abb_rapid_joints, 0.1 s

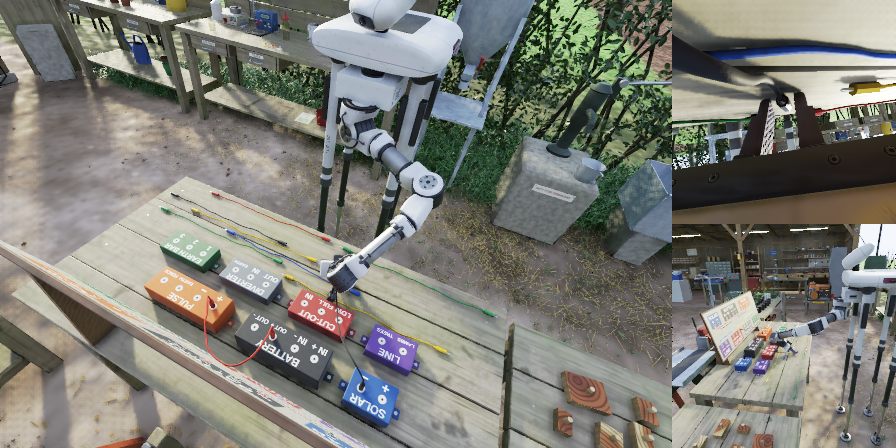R joints -63 90 114 92 -127 -97 -49, 586 108 15, -67 -33 -67, 44 -90 0, 22. Torso joints 666. Base. Camera 1208 311 854, -67 -24 -71, -42 90 9
MoveAbsJ [-63.3,89.6,113.9,91.6,-126.6,-97.4,-48.8], vmax, fine, tool0;
g_MoveTo 22.1;
Set_torso [666.2];
Set_base [0.0,0.0,0.0];

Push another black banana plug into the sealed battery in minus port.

MoveAbsJ [-63.2,89.4,114.2,91.6,-126.2,-97.1,-48.7], vmax, fine, tool0;
g_MoveTo 0.2;
Set_base [0.0,0.1,0.0];
